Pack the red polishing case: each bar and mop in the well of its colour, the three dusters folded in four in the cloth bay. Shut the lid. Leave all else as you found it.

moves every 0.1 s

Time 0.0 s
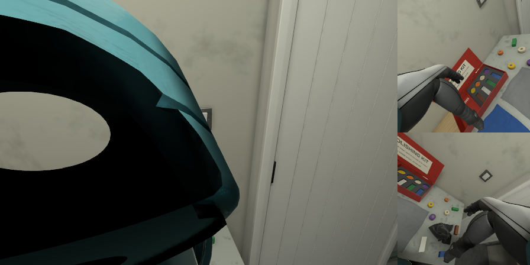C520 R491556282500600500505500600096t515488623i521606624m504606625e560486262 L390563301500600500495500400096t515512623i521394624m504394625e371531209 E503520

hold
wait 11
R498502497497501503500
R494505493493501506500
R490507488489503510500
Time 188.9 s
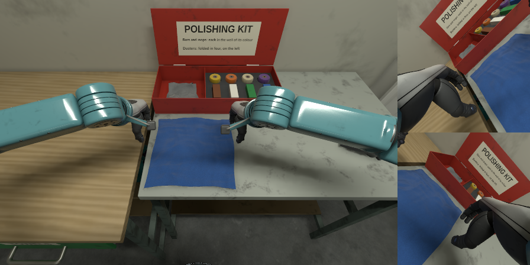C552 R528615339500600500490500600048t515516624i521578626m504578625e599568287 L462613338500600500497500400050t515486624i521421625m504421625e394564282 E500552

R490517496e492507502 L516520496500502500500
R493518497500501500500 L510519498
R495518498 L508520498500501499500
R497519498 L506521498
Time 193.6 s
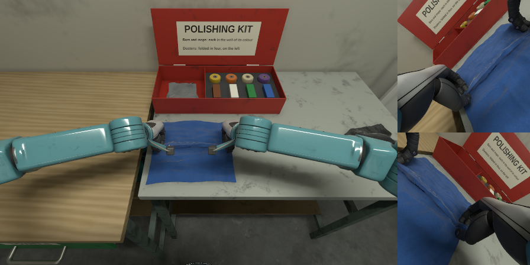C552 R524631337500600500493500600014t516536622i521563624m504568624e594575286 L469631337500600500494500400010t516463621i521439623m504435624e400573282 E500552

Rt501509497i500494498m500496499 Lt499510503i500495502m500499502
Rt500506498i500496499m500496499 Lt499503501
Rt500505499i499495499m500496500 Lt500495499i500502500m500501500
Lt501486497i500507498m500504499
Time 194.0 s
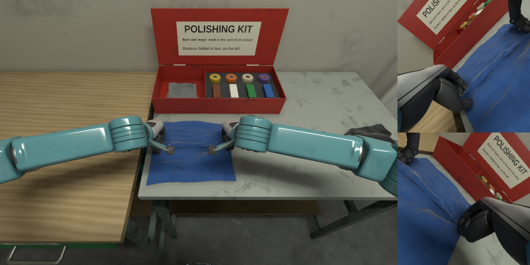C552 R524631337500600500493500600003t516543620i521560623m504563623e594575286 L469631337500600500494500400020t515470624i521436625m504434625e400573282 E500552

Lt502482495i500510497m500505498
Rt501506498i500493499m500497500 Li499509497
Lt501492497i499506498m500504499
Rt501505499i500494499 Lt500494498
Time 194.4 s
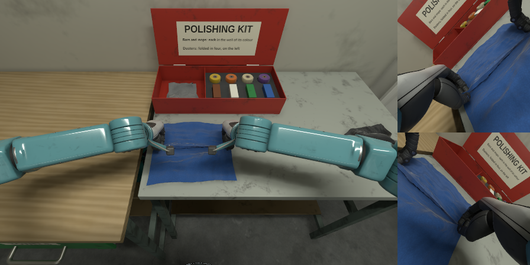C552 R524631337500600500493500600001t516543621i521558624m504561624e594575286 L469631336500600500494500400000t516457621i520443623m505440623e400573282 E500552

Rt501503500i500496499 Li500505499
Rt501508498i500493498m500497499 Lt501493498i500506499m500502500
Rt501509497i500492497m500496499 Li500507498
Rt501510496i499491497m500496499 Lt501492497m500502500
Rm500496499 Li500508498m500503500
hold
Lt501491497
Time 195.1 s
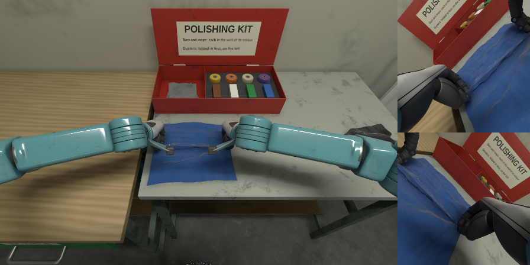C552 R524631337500600500493500600000t516544622i521558625m504559624e594575286 L469631337500600500494500400000t516457622i521444624m504443624e400573282 E500552

Ri500490497 Lt501490496i499508497m500503499
hold
Rm500496499 Lt501489496i499509497
Rt501511496
hold
Ri499490496 Lm500503499
R500500500m501496498 L500499500
R500498500 L500498500
R500495500 L499495500
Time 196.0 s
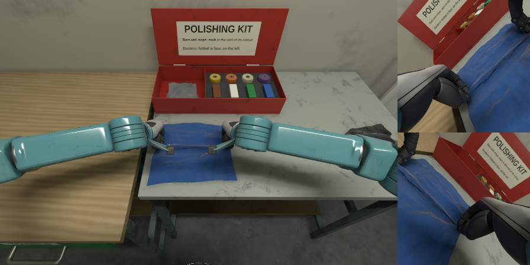C552 R524630337500600500493500600000t516544622i522557625m504558624e594575286 L469630336500600500494500400000t516457622i520444625m504444624e400573282 E500552

R500492500t501511496 L499491500t501488496m500503499
R500490500 L500489500
R501489500 L501489500i500510496
R501489500 L500490500t501488495i500511496m500503499
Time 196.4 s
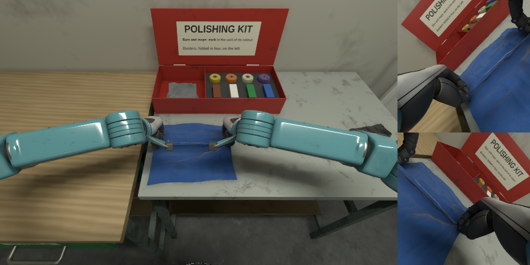C552 R524626337500600500493500600000t516544622i522557625m505557624e595574287 L469626336500600500494500400000t516457623i521443625m504444624e400571283 E500552

R500489500i499490496m500496499 L500490500
R499490500e501493503 L500490501
R500491500t501511495e501493503 L500490501
R500493500 L500493500
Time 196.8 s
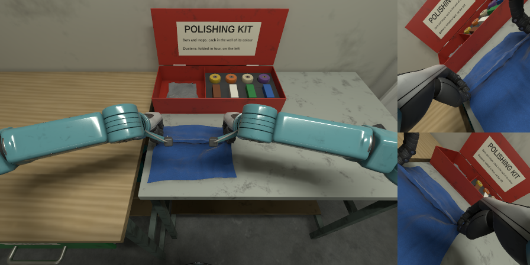C552 R524622337500600500493500600000t515544622i522557625m504557624e595572288 L469622337500600500494500400000t517457622i521443625m504445624e399570283 E500552

R500496500 L500496500
hold
R500499500
hold
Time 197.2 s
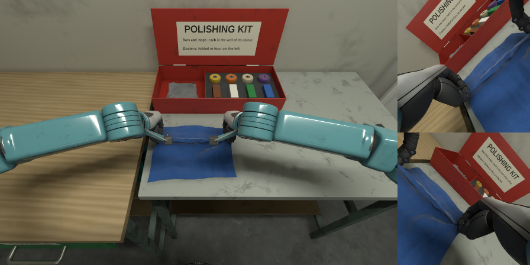C552 R524621337500600500493500600000t515544622i522557625m504557624e596571288 L469621337500600500494500400000t517457622i521443625m504445624e399569284 E500552

hold
hold
R500498500 L500498499
R500495499 L500495499
R500490498 L500490498
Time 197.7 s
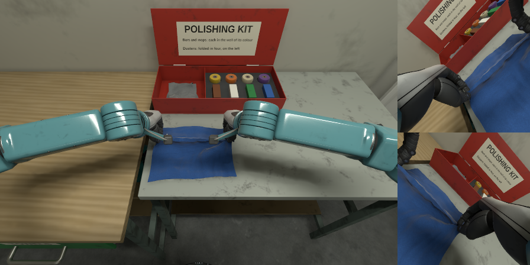C552 R524620337500600500493500600000t515544622i522557625m504557624e596571288 L469620336500600500494500400000t517457622i521443625m504445624e399569284 E500552

R500487498 L500486497
R500484498 L500484497
R500484497 L500483497
R500483497 L500483497
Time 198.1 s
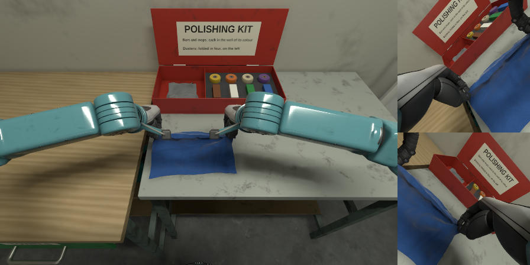C552 R524613335500600500493500600000t515544622i522557625m504557624e596569289 L469613335500600500494500400000t517457622i521443625m504445624e398567284 E500552

R500483497 L500483497
R500483497 L500483497
R500484497 L500484497e498490503
R500483497 L500484497
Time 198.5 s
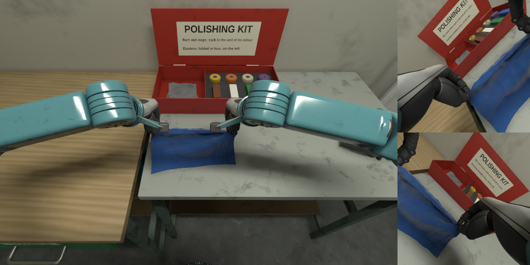C552 R524606334500600500493500600000t515544622i522557625m504557624e596566290 L469606334500600500494500400000t517457622i521443625m504445624e398564285 E500552

R500483497e502489504 L500483497
R500483497 L500483497
R501484497 L500483497
R500484497 L500484497
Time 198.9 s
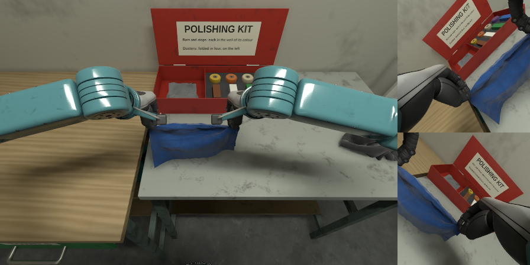C552 R524599333500600500493500600000t515544622i522557625m504557624e597562291 L469599332500600500494500400000t517456622i521443625m504445624e397560286 E500552

R500485497 L500485498
R500488498 L500488498
R500492499 L500493499
L500497500
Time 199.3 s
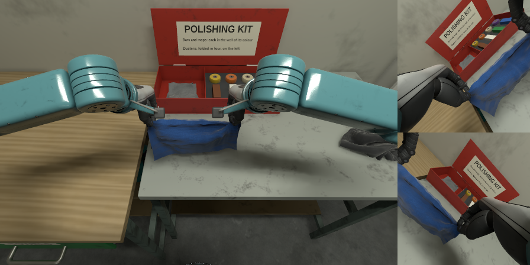C552 R524595332500600500493500600000t515544622i522557625m504557624e597560292 L469595332500600500494500400000t517456622i521443625m504445624e397558287 E500552

L500499500
hold
hold
hold
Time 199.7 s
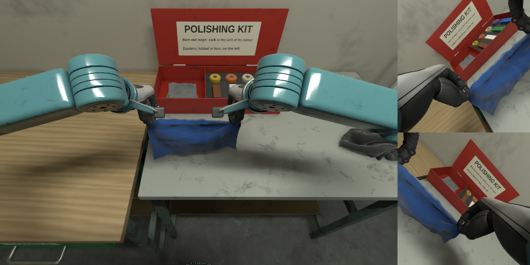C552 R524595332500600500493500600000t515544622i522557625m504557624e597560292 L469595332500600500494500400000t517456622i521443625m504445624e397558287 E500552

hold
hold
hold
hold
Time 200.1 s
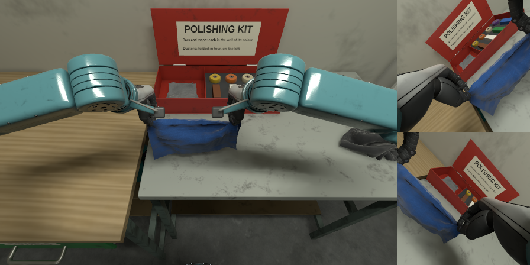C552 R524595332500600500493500600000t515544622i522557625m504557624e597560292 L469595332500600500494500400000t517456622i521443625m504445624e397558287 E500552

hold
hold
hold
hold
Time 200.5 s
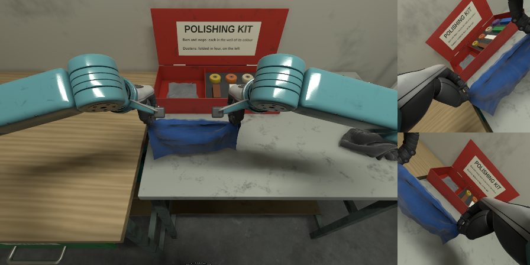C552 R524595332500600500493500600000t515544622i522557625m504557624e597560292 L469595332500600500494500400000t517456622i521443625m504445624e397558287 E500552

hold
hold
hold
hold
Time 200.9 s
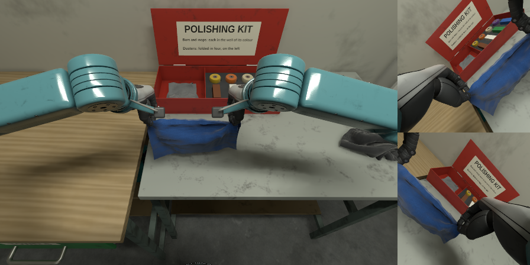C552 R524595332500600500493500600000t515544622i522557625m504557624e597560292 L469595332500600500494500400000t517456622i521443625m504445624e397558287 E500552

hold
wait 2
R500501498 L499501498
R500502494 L499502495
R500503489 L500503489
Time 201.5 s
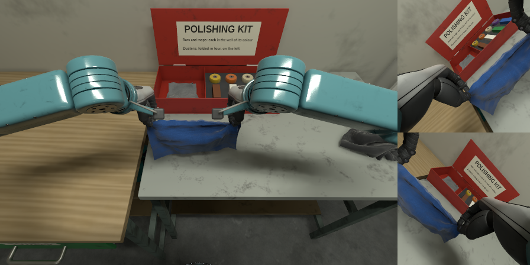C552 R524595331500600500493500600000t515544622i522557625m504557624e597560292 L469595331500600500494500400000t517456622i521443625m504445624e397559287 E500552

R500505486 L500504485
R500507484 L500507483
R500509484 L500509484
R500512489 L500512490
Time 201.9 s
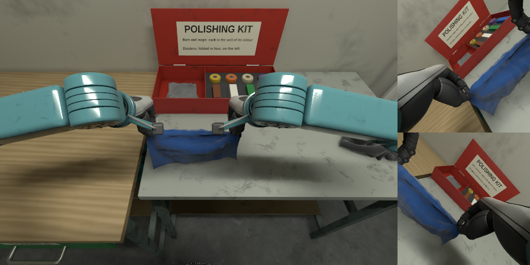C552 R524598325500600500493500600000t515544622i522557625m504557624e598562291 L469598324500600500494500400000t517456622i521443625m504445624e396561285 E500552

R500515496 L500515497e498504497
R500517504 L500516504
R500515510 L500515510
R499514513 L500514513
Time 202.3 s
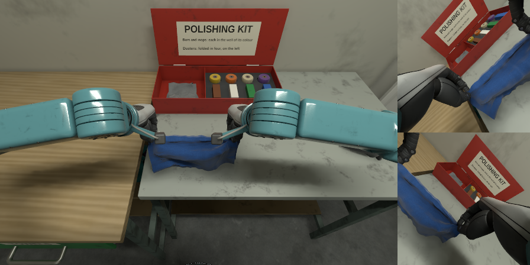C552 R524604326500600500493500600000t515544622i522557625m504557624e598565289 L469604325500600500494500400000t517456622i521443625m504445624e396563284 E500552

R499513515 L500513514
R500512515499499500500e499500501 L500513515499500500500
R500511515498500500500e500500501 L500512516498500500500m500502499
R500511516498500500500e497500502 L500511516498500500500
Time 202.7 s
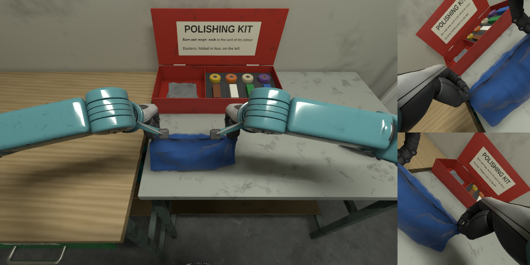C552 R524609332500600498492502600000t515544622i522557625m504557624e597566290 L469609332500600498494498400000t517456622i521443625m504445624e397564285 E500552

R500511517498500500500 L500510516498500500500
R500510517 L500510516498500500500
R500509517498500500500 L500509517
R500510516 L499510517498500500500
